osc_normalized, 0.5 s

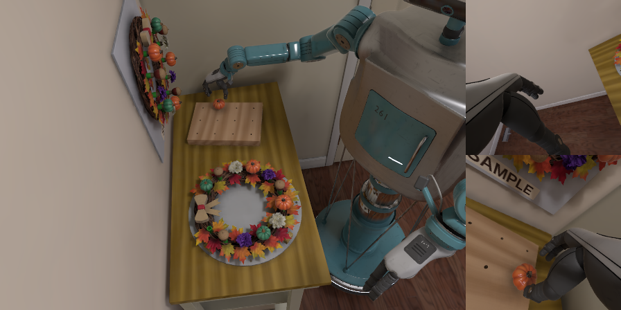R 296 -672 111, 0 0 -100, 54 -84 0, 61, tips 15 9 125, 21 85 126, 4 85 125. L 421 250 357, 0 0 -100, -100 0 0, 96, tips 15 12 123, 21 -106 124, 4 -106 125. Base. Camera 743 291 1046, -27 -55 -79, -83 55 -10

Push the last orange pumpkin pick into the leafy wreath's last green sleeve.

[0.006, 0.007, -0.229, 0.000, 0.000, 0.000, -0.13, 0.000, 0.033, 0.000, 0.000, -0.029, 0.000, 0.000, -0.025, 0.001, 0.000, 0.000, 0.000, 0.000, 0.000, 0.000, -1.00, 0.000, 0.000, 0.000, 0.000, 0.000, 0.000, 0.000, 0.000, 0.000, 0.000, 0.000, 0.000]
